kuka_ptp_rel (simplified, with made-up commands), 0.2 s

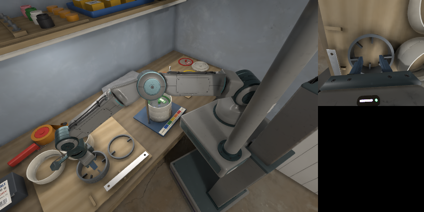R joints -67 75 29 47 -31 65 -27, 206 681 65, -1 -1 -100, 89 46 -1, 48. Torso joints 595. Base. Camera -195 511 736, 62 -30 -73, -47 -88 -3

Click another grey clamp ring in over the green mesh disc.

PTP_REL {A1 -0.21, A2 0.99, A3 -0.14, A4 -0.89, A5 -0.06, A6 -0.17, A7 -0.21}
